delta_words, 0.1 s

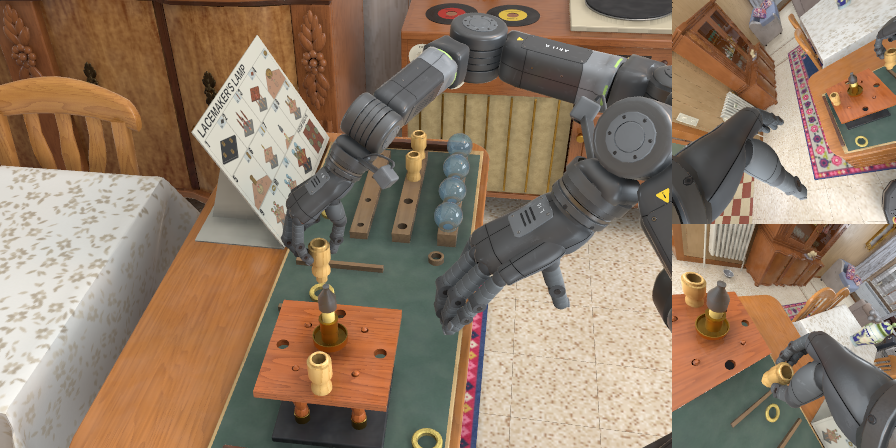R -73 782 942, 1 100 0, -95 1 -33, 25, tips 15 25 124, 24 65 126, 6 65 125, -10 43 56, -22 42 51. L 139 562 579, 0 100 0, 100 0 4, 96, tips 15 12 123, 21 -106 124, 4 -106 125, -13 -107 122, -28 -104 102. Base. Camera 994, -4 61 79, 100 6 0

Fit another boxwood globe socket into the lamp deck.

R left 23 up 13 near 52 ccw 2 close 15t502513497i498492498m500495498r500500500l501499500 L right 0 B500500500
